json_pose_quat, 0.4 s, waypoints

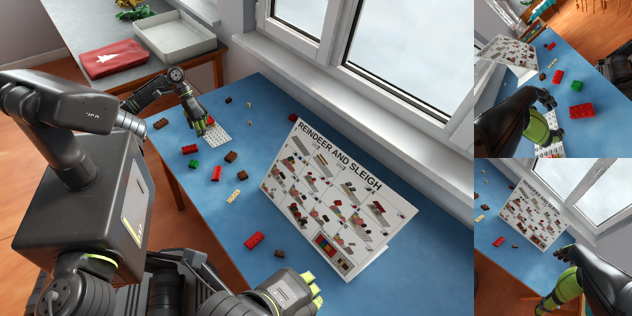R 380 -243 337, 0 0 -100, 83 56 0, 96, tips 15 -12 123, 21 106 124, 4 106 125, -13 107 122, -28 104 102. L 196 481 85, 0 0 -100, -58 82 0, 44, tips 15 -17 124, 24 -77 125, 6 -76 125, -10 -40 66, -22 -39 60. Base. Camera 316 -372 875, 3 66 -75, 100 -8 -2
{"right": {"position": [0.380, -0.243, 0.337], "rotation": [0.001, 0.467, 0.884, -0.002], "gripper": 0.096, "thumb": [0.015, -0.012, 0.123], "index": [0.021, 0.106, 0.124], "middle": [0.004, 0.106, 0.125], "ring": [-0.013, 0.107, 0.122], "little": [-0.028, 0.104, 0.102]}, "left": {"position": [0.196, 0.481, 0.085], "rotation": [0.001, 0.302, -0.953, 0.001], "gripper": 0.044, "thumb": [0.015, -0.017, 0.124], "index": [0.024, -0.077, 0.125], "middle": [0.006, -0.076, 0.125], "ring": [-0.010, -0.040, 0.066], "little": [-0.022, -0.039, 0.060]}, "base": [0.000, 0.000, 0.000]}

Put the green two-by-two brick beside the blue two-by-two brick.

{"left": {"position": [0.189, 0.431, 0.082], "rotation": [0.000, 0.059, -0.998, -0.001], "little": [-0.021, -0.039, 0.059]}}
